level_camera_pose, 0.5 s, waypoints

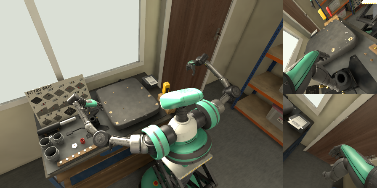R 435 899 1179, 13 99 5, -39 0 92, 62, tips 15 9 124, 21 85 126, 4 86 125, -12 86 122, -28 87 110. L -331 1027 826, 1 100 0, -81 1 -58, 96, tips 15 10 124, 21 -104 125, 4 -104 125, -12 -105 122, -28 -103 103. Base. Camera 1914, 1 71 71, 100 -2 0
R609725545513599505461500592062t500500500i500500500m500500500r500500500l500500500 L417757456501600500419501442096t500500500i500500500m500500500r500500500l500500500 B500500500

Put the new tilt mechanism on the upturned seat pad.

Rl499502499 L410765454500600500415500448096
